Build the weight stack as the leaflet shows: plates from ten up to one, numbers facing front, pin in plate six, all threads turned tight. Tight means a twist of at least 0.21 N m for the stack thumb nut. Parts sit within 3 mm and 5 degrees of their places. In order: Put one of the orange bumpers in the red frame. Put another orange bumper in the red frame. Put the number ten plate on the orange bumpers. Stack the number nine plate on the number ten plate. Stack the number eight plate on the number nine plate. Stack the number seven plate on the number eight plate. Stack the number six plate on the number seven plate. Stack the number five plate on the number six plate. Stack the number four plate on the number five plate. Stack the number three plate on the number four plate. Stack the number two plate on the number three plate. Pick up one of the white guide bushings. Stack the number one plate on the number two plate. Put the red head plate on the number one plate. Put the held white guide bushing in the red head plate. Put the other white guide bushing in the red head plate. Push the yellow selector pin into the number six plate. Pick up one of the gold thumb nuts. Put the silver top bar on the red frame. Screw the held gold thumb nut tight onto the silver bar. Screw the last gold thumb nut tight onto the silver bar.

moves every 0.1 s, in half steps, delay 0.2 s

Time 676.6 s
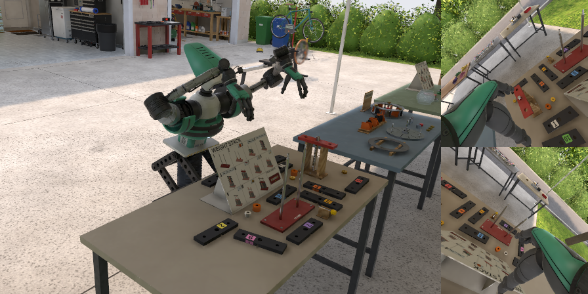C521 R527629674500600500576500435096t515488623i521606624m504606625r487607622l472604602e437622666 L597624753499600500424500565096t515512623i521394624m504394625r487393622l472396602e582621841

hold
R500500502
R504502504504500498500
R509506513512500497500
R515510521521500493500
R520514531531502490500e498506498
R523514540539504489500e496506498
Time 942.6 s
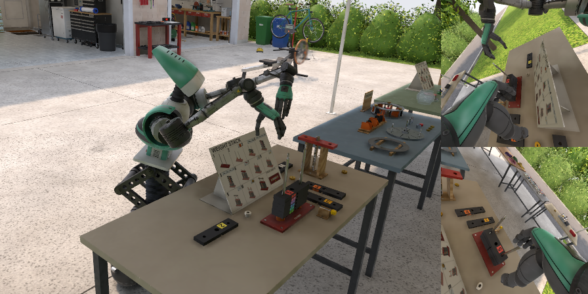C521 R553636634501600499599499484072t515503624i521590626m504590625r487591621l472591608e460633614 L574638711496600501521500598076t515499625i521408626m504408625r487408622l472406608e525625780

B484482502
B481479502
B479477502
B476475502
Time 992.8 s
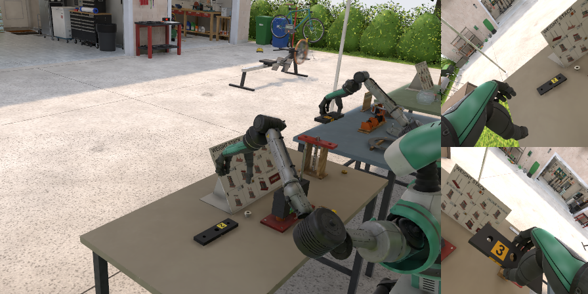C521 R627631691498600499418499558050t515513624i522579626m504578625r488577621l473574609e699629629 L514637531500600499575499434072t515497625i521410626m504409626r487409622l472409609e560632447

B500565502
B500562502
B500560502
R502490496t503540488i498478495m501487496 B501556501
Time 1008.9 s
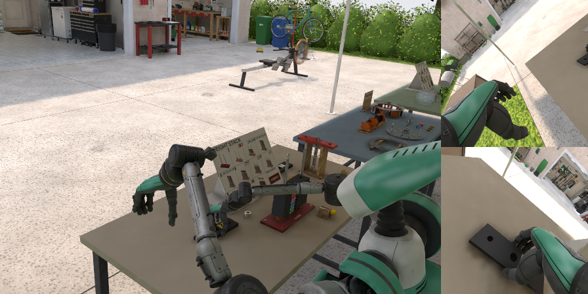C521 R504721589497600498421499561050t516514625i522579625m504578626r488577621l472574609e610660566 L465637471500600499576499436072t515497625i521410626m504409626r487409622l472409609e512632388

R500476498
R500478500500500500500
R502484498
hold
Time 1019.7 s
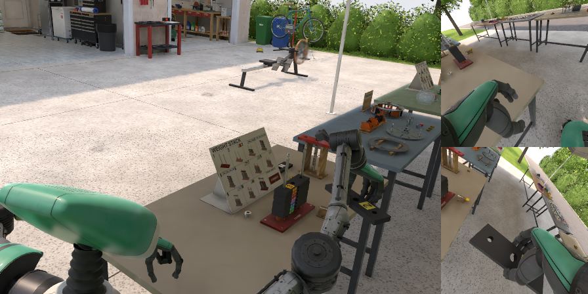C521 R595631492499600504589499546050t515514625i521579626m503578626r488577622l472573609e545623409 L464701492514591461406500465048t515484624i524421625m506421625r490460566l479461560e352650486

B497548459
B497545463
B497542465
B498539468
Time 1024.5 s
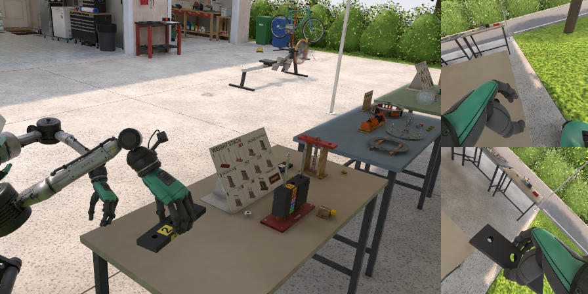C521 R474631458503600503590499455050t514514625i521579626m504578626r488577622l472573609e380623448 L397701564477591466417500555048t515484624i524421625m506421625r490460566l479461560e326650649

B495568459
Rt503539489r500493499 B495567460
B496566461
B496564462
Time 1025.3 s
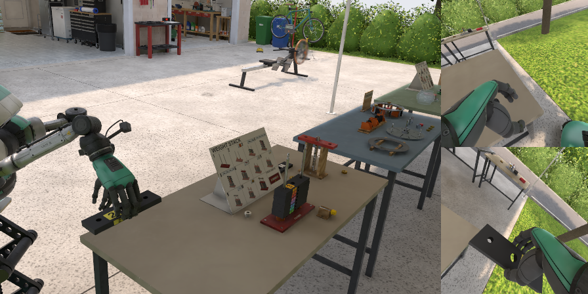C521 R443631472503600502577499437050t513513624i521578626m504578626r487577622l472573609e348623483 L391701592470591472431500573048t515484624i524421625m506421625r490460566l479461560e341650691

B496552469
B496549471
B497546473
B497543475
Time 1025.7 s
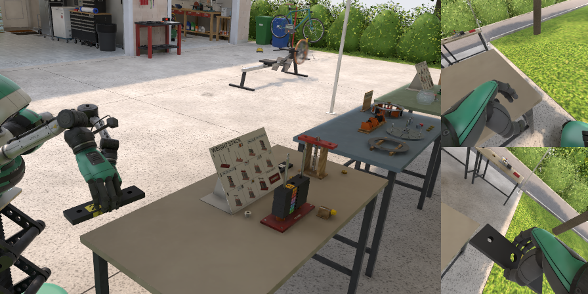C521 R429631480503600502570499429050t514513624i521578626m504578626r487577622l472573609e335623503 L390701605467591475439500579048t515484624i524421625m506421625r490460566l479461560e351650711

B497539476
B496536478
B497532480
B497529483
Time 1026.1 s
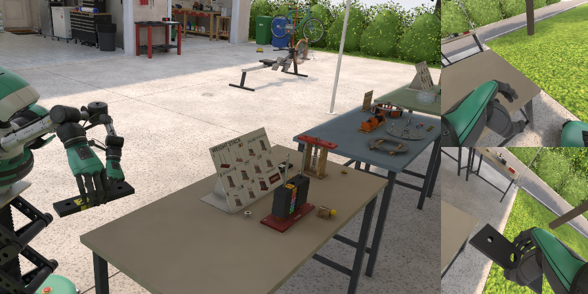C521 R422631486503600501566499425050t514513624i521578626m504578626r487577622l472573609e330623513 L390701613466591477444500583048t515484624i524421625m506421625r490460566l479461560e357650719

Rt504539489 B498525485
B498522487
B498518489
B498514492
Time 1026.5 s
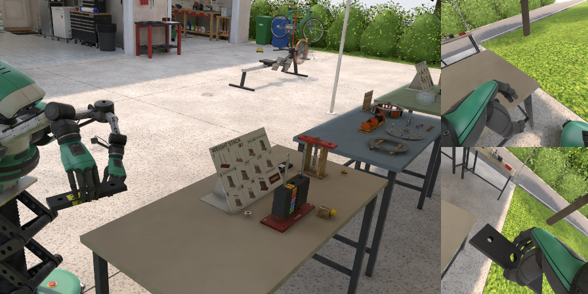C521 R416631490503600501562499422050t515513624i521578626m504578626r487577622l472573609e325623523 L391701619465591479448500585048t515484624i524421625m506421625r490460566l479461560e363650727

B499509495
B500506497
hold
hold
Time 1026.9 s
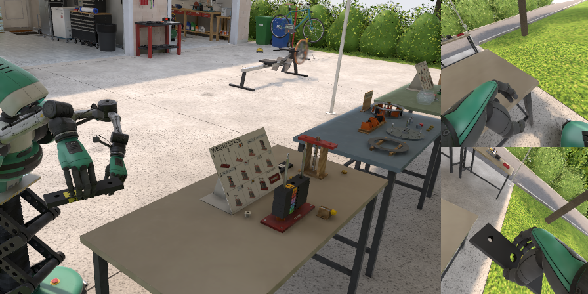C521 R413631493503600501561499421050t516513624i521578626m504577626r487576622l472573609e323623528 L391701622464591480450500586048t515484624i524421625m506421625r490460566l479461560e366650731

hold
Rt501540488m500487496r501493499
hold
hold
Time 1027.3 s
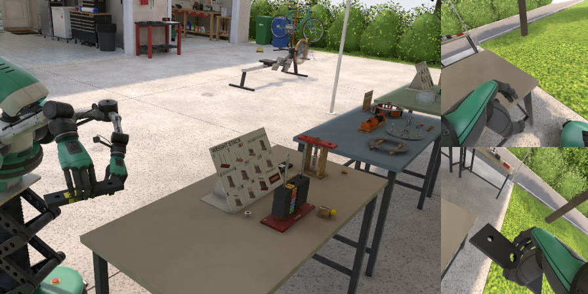C521 R413631492503600501561499421050t516513624i521578626m504577626r487576622l472573609e323623528 L391701622464591480450500587048t515484624i524421625m506421625r490460566l479461560e366650731

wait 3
B501501500
B503502501
B506504502
B509506503
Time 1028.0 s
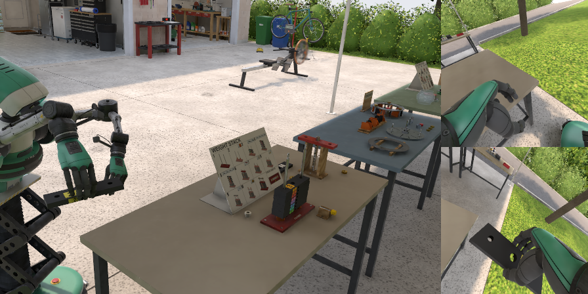C521 R413631492503600501561499421050t516513624i521578626m503577626r488576622l472573609e323623528 L391701622464591480450500587048t515484624i524421625m506421625r490460566l479461560e367650732

B512509504
B514511505
Rt500540488m501487496 B517513507
B519515507
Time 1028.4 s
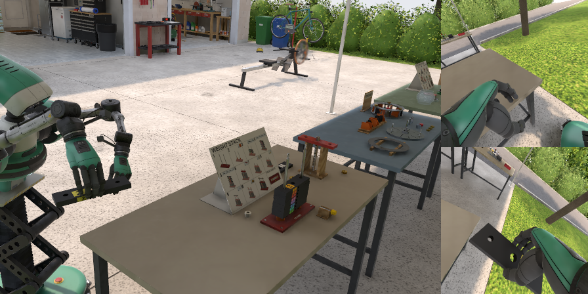C521 R420631496503600501562499421050t516513624i521578626m503577626r488576622l472573609e330623531 L397701625465591479449500586048t515484624i524421625m506421625r490460566l479461560e371650735

B522517508
B525518509
B527520510
B529522511
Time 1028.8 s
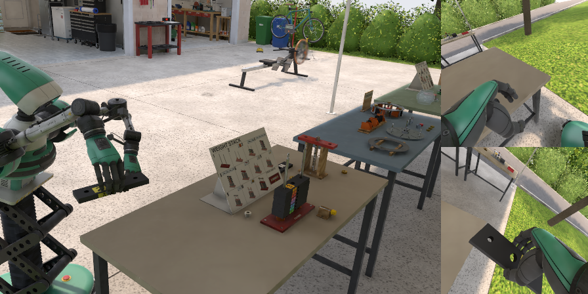C521 R433631504503600501563499423050t515513624i521578626m504577626r488576622l472573609e342623537 L407701632465591479447500585048t515484624i524421625m506421625r490460566l479461560e379650741

B531524511
B533525512
B535526512
B536527513
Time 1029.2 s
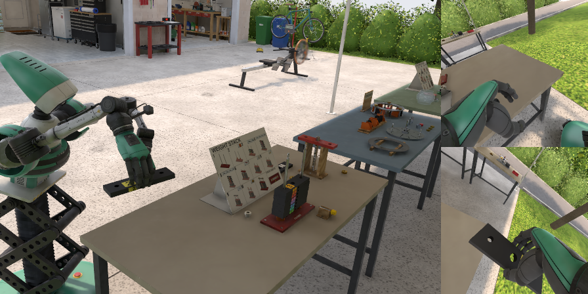C521 R452631515503600502566499425050t515513624i521578626m504577626r488576622l472574609e360623545 L421701643466591477444500583048t515484624i524421625m506421625r490460566l479461560e390650751

B538528514
B539530514
B540531515
B541531515
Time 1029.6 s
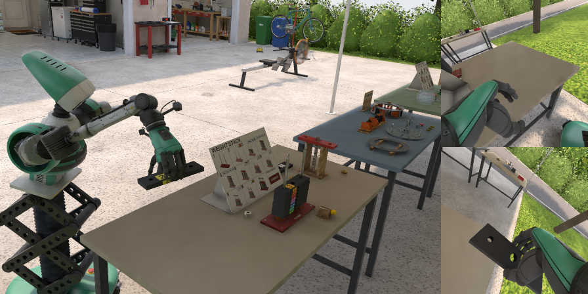C521 R471631527503600502568499427050t515513624i521578626m504577626r488576622l472573609e375623553 L436701654467591476442500581048t515484624i524421625m506421625r490460566l479461560e399650759

B542531516
B542532515
B542533515
B543532515
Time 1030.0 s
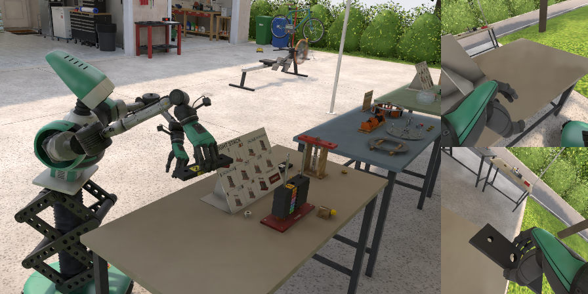C521 R498631547503600502572499430050t515513624i521578626m504577626r488576622l472573609e404623569 L457701671468591475438500578048t515484624i524421625m506421625r490460566l479461560e417650776

B543532516
B542532516
B542532515
B541531515
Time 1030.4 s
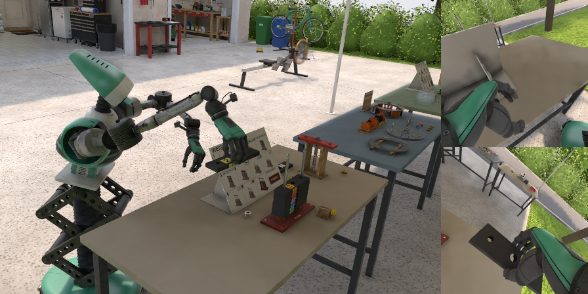C521 R522631566503600502575499434050t515513624i521578626m504577626r488576622l472573609e426623583 L475701688469591473434500575048t515484624i524421625m506421625r490460566l479461560e430650791

B540531515
R496490502 B539530514
B539529513
B537528513
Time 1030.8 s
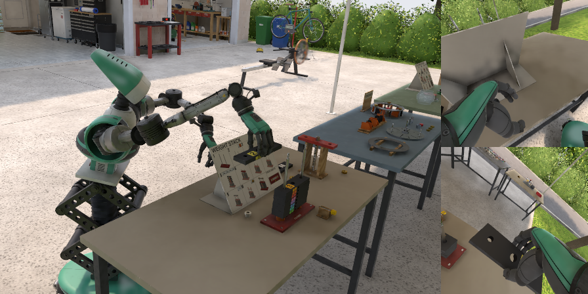C521 R541631582503600502577499436050t515513624i521578626m504577626r488576622l472574609e442623595 L490701703470591472432500573048t515484624i524421625m506421625r490460566l479461560e440650802

B535527513
B533525512
B532523512
B530522511
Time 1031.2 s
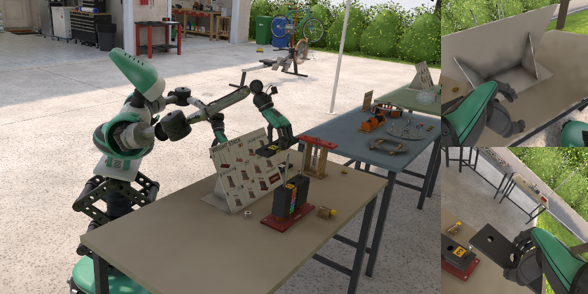C521 R560631599503600502579499439050t515513624i521578626m504577626r488576622l472573609e461623609 L505701718471591471429500570048t515484624i524421625m506421625r490460566l479461560e451650816

B528521510
Rt502540489r500492498 B525519509
B523517508
B520515508
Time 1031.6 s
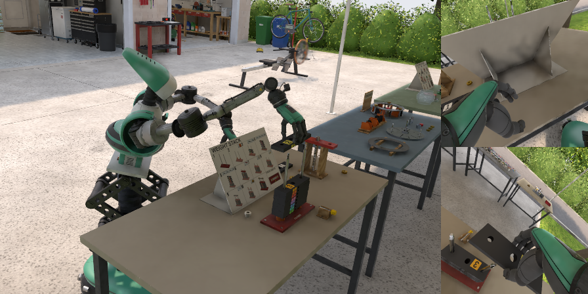C521 R575631614503600502581499442050t515513624i521578626m504577626r488576622l472574609e476623620 L516701731472591470427500568048t515484624i524421625m506421625r490460566l479461560e459650828

B518514506
B515511506
B512509504
B509507504
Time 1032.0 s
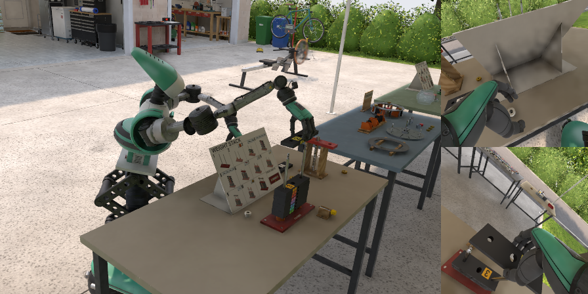C521 R585631624503600502582499443050t515513625i521578625m504577626r487576622l472573609e487623629 L523701740472591470425500567048t515484624i524421625m506421625r490460566l479461560e465650836

B507505502
hold
hold
hold
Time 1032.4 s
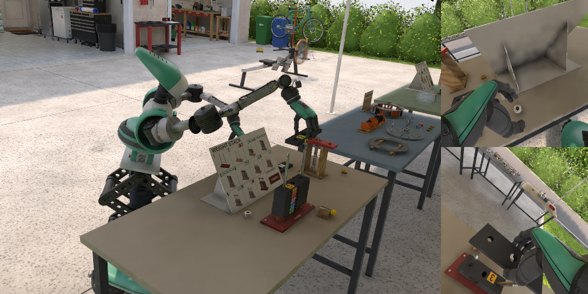C521 R589631628503600502583499444050t515513625i521578625m504577626r487576622l472573609e491623633 L526701744473591469425500566048t515484624i524421625m506421625r490460566l479461560e468650840

hold
hold
hold
hold
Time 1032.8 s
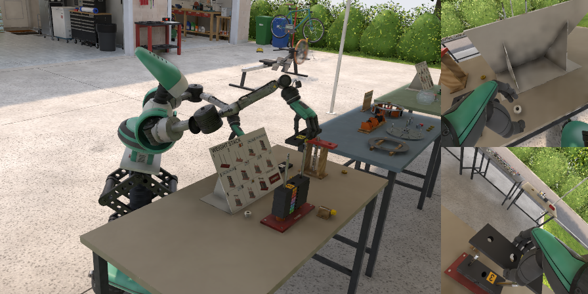C521 R589631628503600502583499444050t515513625i521578625m504577626r487576622l472573609e492623633 L526701743473591469425500566048t515484624i524421625m506421625r490460566l479461560e468650840

hold
hold
R498496500
R500506496
R505516492
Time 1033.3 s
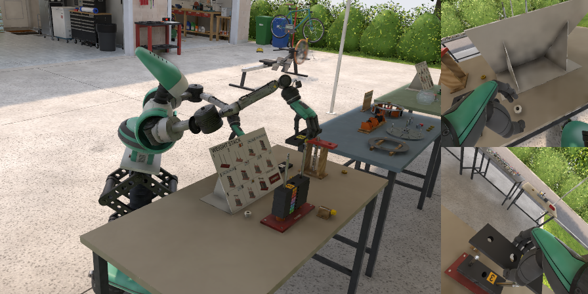C521 R589631628503600502583499444050t515513625i521578625m504577626r487576622l472573609e492623633 L526701743473591469425500566048t515484624i524421625m506421625r490460566l479461560e468650840

R507522488
R507518490
R503512492
hold
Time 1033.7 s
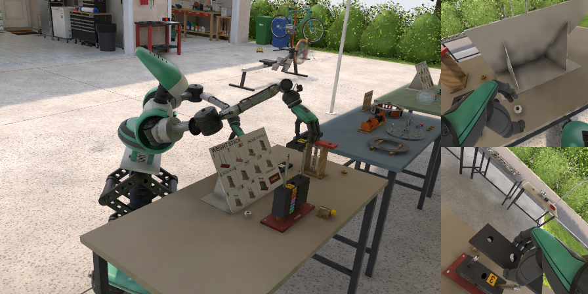C521 R591636626503600502583499444050t515513625i521578625m504577626r487576622l472574609e492626632 L526701744473591469425500566048t515484624i524421625m506421625r490460566l479461560e468650840

hold
hold
hold
R496490502
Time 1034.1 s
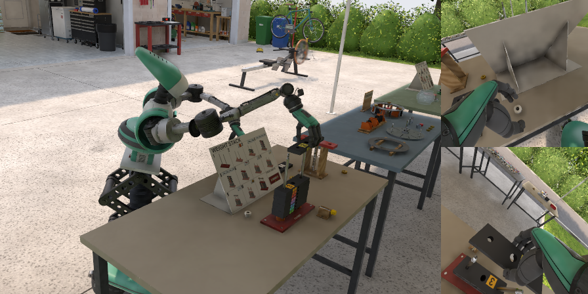C521 R591638625503600502583499444050t515513625i521578625m504577626r487576622l472573609e492627631 L526701743473591469425500566048t515484624i524421625m506421625r490460566l479461560e468650840

hold
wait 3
R483496511500502502500
R470502522498502504500
R462508527498502506500
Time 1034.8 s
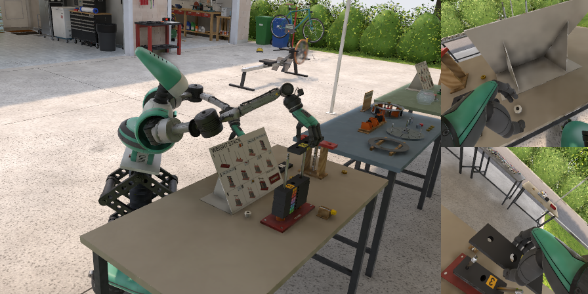C521 R591638625503600502583499444050t515513625i521578625m504577626r487576622l472574609e492627631 L526701744473591469425500566048t515484624i524421625m506421625r490460566l479461560e468650840

R464512526498500506500
R475520518
R487524509
R494526502500500502500
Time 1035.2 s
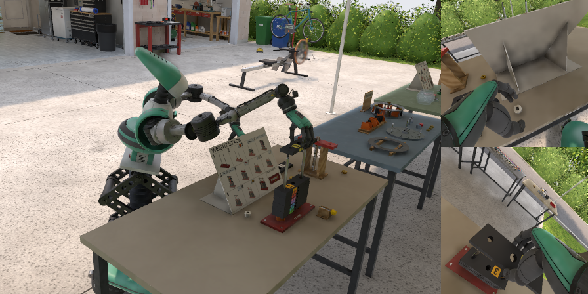C521 R585643630499600500582501443050t515513625i521578625m504577626r487576622l472573609e489630625 L526701744473591469425500566048t515484624i524421625m506421625r490460566l479461560e468650840

R496522502
R496516502
R498510502
R498502502
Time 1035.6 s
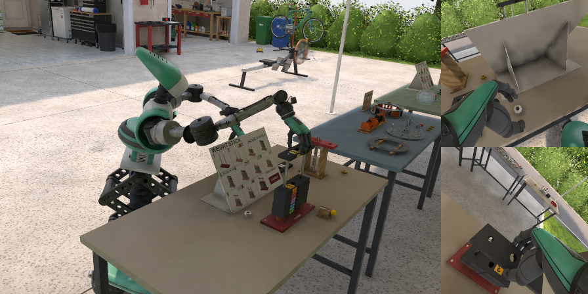C521 R584650631498600500582502443050t515513625i521578625m504577626r487576622l472573609e488633622 L526701743473591469425500566048t515484624i524421625m506421625r490460566l479461560e468650840

hold
R496490502
hold
hold
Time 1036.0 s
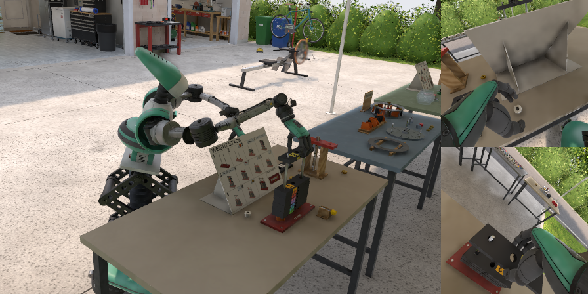C521 R585652631498600501582502443050t515513625i521578625m504577626r487576622l472573609e488634622 L526701743473591469425500566048t515484624i524421625m506421625r490460566l479461560e468650840

hold
R496488500
hold
hold
hold
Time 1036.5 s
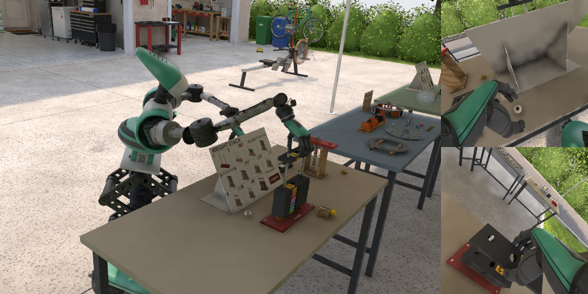C521 R584651630498600501582502443050t515513625i521578625m504577626r487576622l472573609e488634622 L526701744473591469425500566048t515484624i524421625m506421625r490460566l479461560e468650840

R498504502e496498498
R498522502e494502494
R496548502
R496570500
R498582502
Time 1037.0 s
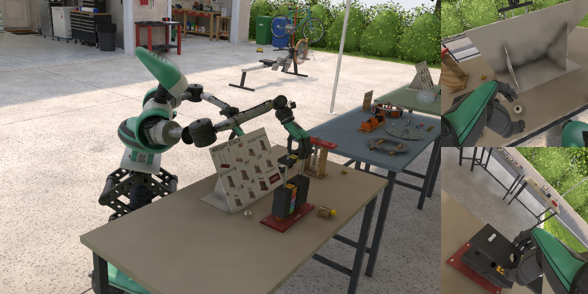C521 R584655631499600501582502443050t515513625i521578625m504577626r487576622l472573609e487634621 L526701744473591469425500566048t515484624i524421625m506421625r490460566l479461560e468650840

R496588502
R496574502
R498554502
R498530502
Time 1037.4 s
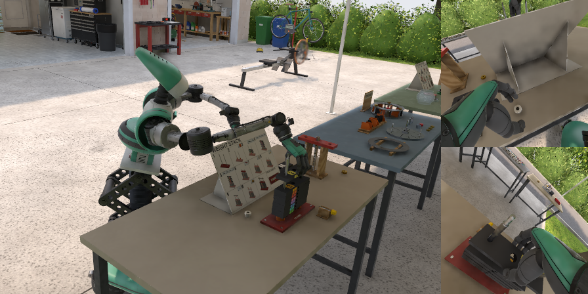C521 R584676630498600500582502443050t515513625i521578625m504577626r487576622l472573609e484642616 L526701743473591469425500566048t515484624i524421625m506421625r490460566l479461560e468651840

R496516502
R496508502e496500498
R496506502e500500500
R498500500t501540489m500488497r501493498e498500500
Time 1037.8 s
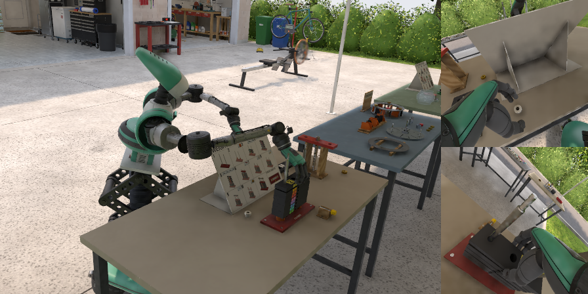C521 R585682631498600501582502443050t515513625i521578625m504577626r487576622l472573609e484645616 L526701744473591469425500566048t515484624i524421625m506421625r490460566l479461560e468651840

Re498498500
hold
hold
R498502500t500531493i499484497m501491498r501495499
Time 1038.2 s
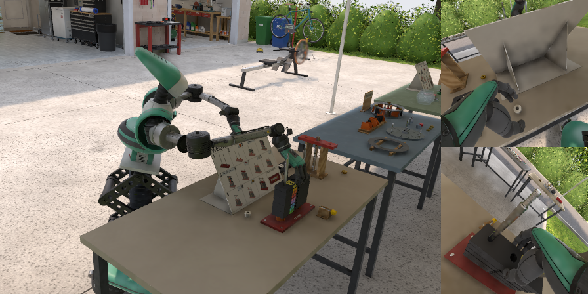C521 R585683631499600501582501443050t515513625i521578625m503577626r488576621l472573609e484644615 L526701744473591469425500566048t515484624i524421625m506421625r490460566l479461560e468650840

Rt500511499i500495499m500497499r500498500
Rt500499500i500501500m500501500r500501500l500501500
R498500500i500501500m500501500r500501500l500502500
Rt500498500i500502500m500502500r500502500l500503500
Rt500498500i500502500m500502500r500502500l500503500
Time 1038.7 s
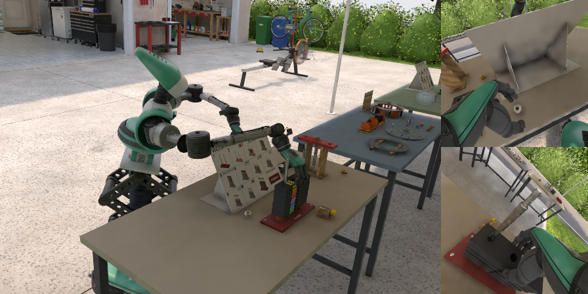C521 R584683631499600501582501443052t515512625i521579625m504578626r488576622l472574609e484644615 L526701744473591469425500566048t515484624i524421625m506421625r490460566l479461560e468650840

Rt500494499i500505500m500505500r500506500l500507500
Rt500492499i500510500m500510500r500510500l500514500
R500500500t500493500i500510500m500510500r500511500l500514499
R502502500i500505500m500506500r500508500
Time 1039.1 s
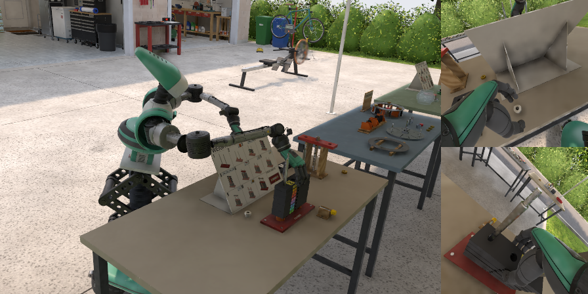C521 R584683631498600501582502443061t515507624i521584625m504582626r488581622l472580609e484644615 L526701744473591469425500566048t515484624i524421625m506421625r490460566l479461560e468650840

Rt500500501l500503499
Rt500501500
hold
hold
R500484500 L504514496
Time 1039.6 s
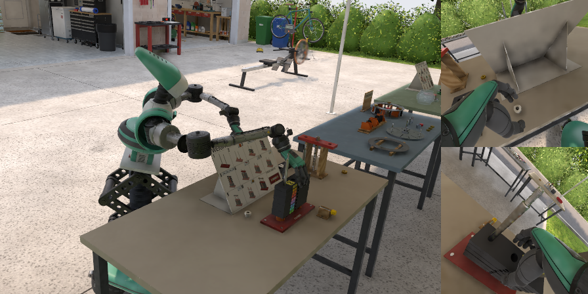C521 R585684631498600501582502443072t515503624i521591625m504590626r488591622l472592608e484645616 L526701744473591469425500566048t515484624i524421625m506421625r490460566l479461560e468650840

R500464500 L511528491
R498436502 L515536487
R494414504500496500500 L515532489
R485392511500490500500 L509520493
R473384518500482500500e490460501 Le504502496
